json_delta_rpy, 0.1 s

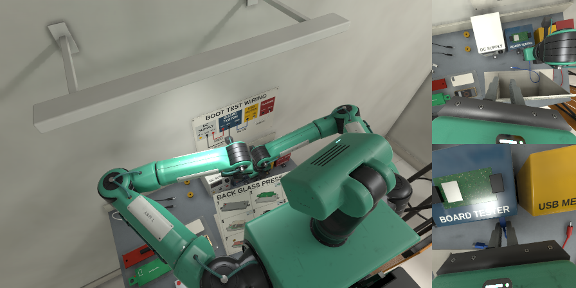R 485 -124 43, 8 -1 -100, 2 -100 1, 11. L 417 32 283, 25 -9 -96, -35 -94 0, 26. Base. Camera -43 288 1108, 59 -24 -77, -43 -90 -5

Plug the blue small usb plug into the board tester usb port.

{"right": {"position": {"x": 0.9, "y": 0.0, "z": -0.5}, "grip": 0.00}, "left": {"position": {"x": 1.2, "y": 0.0, "z": -0.5}}}
